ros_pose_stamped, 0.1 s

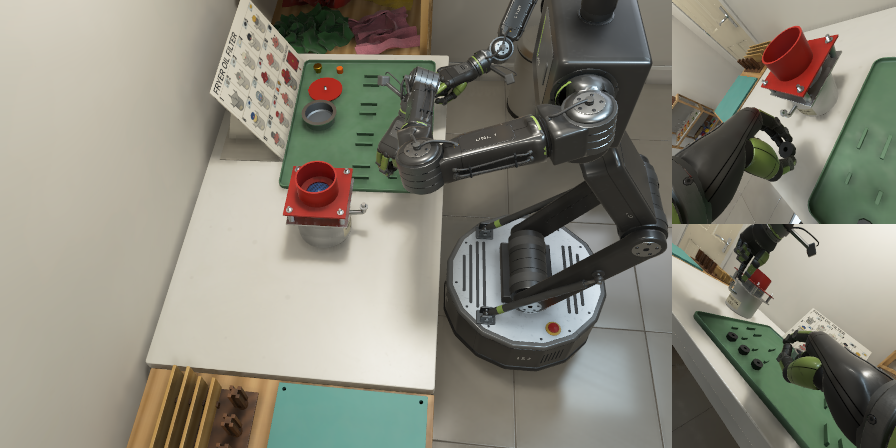R 316 -204 825, 49 29 -82, 71 41 57, 0, tips 33 78 94, 29 110 121, 6 40 64, -10 38 59, -22 38 55. L 424 81 900, 0 0 -100, -54 -84 0, 20, tips 15 -29 124, 24 -64 125, 6 -65 125, -10 -43 56, -22 -42 50. Base. Camera 331 1073 2087, 15 -56 -82, -99 -12 -9
right_pose: {position: {x: 0.3162, y: -0.2041, z: 0.8248}, orientation: {x: 0.477, y: 0.827, z: 0.259, w: 0.145}}
right_gripper: {position: 0.0000}
right_thumb: {thumb_x: 0.0331, thumb_y: 0.0779, thumb_z: 0.0941}
right_index: {index_x: 0.0290, index_y: 0.1099, index_z: 0.1208}
right_middle: {middle_x: 0.0055, middle_y: 0.0404, middle_z: 0.0643}
right_ring: {ring_x: -0.0100, ring_y: 0.0375, ring_z: 0.0585}
right_little: {little_x: -0.0223, little_y: 0.0379, little_z: 0.0546}
left_pose: {position: {x: 0.4237, y: 0.0809, z: 0.8998}, orientation: {x: -0.960, y: 0.281, z: 0.001, w: 0.002}}
left_gripper: {position: 0.0198}
left_thumb: {thumb_x: 0.0153, thumb_y: -0.0295, thumb_z: 0.1241}
left_index: {index_x: 0.0240, index_y: -0.0636, index_z: 0.1250}
left_middle: {middle_x: 0.0061, middle_y: -0.0649, middle_z: 0.1248}
left_ring: {ring_x: -0.0097, ring_y: -0.0431, ring_z: 0.0560}
left_little: {little_x: -0.0218, little_y: -0.0421, little_z: 0.0505}
base: {forward: 0.0000, left: 0.0000, turn_left: 0.000}

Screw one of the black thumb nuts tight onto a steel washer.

right_pose: {position: {x: 0.3159, y: -0.2040, z: 0.8248}, orientation: {x: 0.477, y: 0.827, z: 0.259, w: 0.145}}
right_thumb: {thumb_x: 0.0337, thumb_y: 0.0777, thumb_z: 0.0942}
right_index: {index_x: 0.0290, index_y: 0.1097, index_z: 0.1209}
right_middle: {middle_x: 0.0055, middle_y: 0.0397, middle_z: 0.0645}
right_ring: {ring_x: -0.0100, ring_y: 0.0375, ring_z: 0.0591}
right_little: {little_x: -0.0221, little_y: 0.0379, little_z: 0.0545}
left_pose: {position: {x: 0.4545, y: 0.1285, z: 0.9219}, orientation: {x: -0.982, y: 0.188, z: 0.002, w: 0.002}}
left_gripper: {position: 0.0045}
left_thumb: {thumb_x: 0.0163, thumb_y: -0.0447, thumb_z: 0.1198}
left_index: {index_x: 0.0228, index_y: -0.0567, index_z: 0.1230}
left_middle: {middle_x: 0.0056, middle_y: -0.0562, middle_z: 0.1211}
left_ring: {ring_x: -0.0099, ring_y: -0.0425, ring_z: 0.0559}
left_little: {little_x: -0.0214, little_y: -0.0421, little_z: 0.0504}
base: {forward: 0.0000, left: -0.0001, turn_left: 0.000}
